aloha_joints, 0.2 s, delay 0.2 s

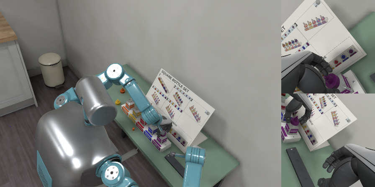R joints 126 88 -86 125 96 -76 17, 440 -341 153, -1 0 -100, 92 39 -1, 25, tips 15 27 124, 24 67 125, 6 66 125. L joints 133 -9 -103 92 83 -83 109, 478 -105 104, 0 0 -100, -99 -14 0, 43, tips 15 -18 124, 24 -76 125, 6 -76 125. Torso joints 198. Base. Camera -148 -657 1092, 47 58 -66, 81 -59 6
[2.315, -0.150, -1.796, 1.608, 1.451, -1.454, 1.902, 0.45, 0.015, -0.018, 0.124, 0.024, -0.076, 0.125, 0.006, -0.076, 0.125, 2.195, 1.539, -1.503, 2.190, 1.674, -1.322, 0.296, 0.26, 0.015, 0.027, 0.124, 0.024, 0.067, 0.125, 0.006, 0.066, 0.125, 0.198, 0.000, 0.000, 0.000]

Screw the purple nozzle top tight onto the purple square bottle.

[2.201, -0.311, -1.713, 1.331, 1.497, -1.818, 2.209, 0.45, 0.015, -0.017, 0.124, 0.024, -0.076, 0.125, 0.006, -0.076, 0.125, 2.198, 1.539, -1.501, 2.190, 1.677, -1.324, 0.297, 0.26, 0.015, 0.027, 0.125, 0.024, 0.067, 0.125, 0.006, 0.067, 0.125, 0.198, 0.000, 0.000, 0.000]
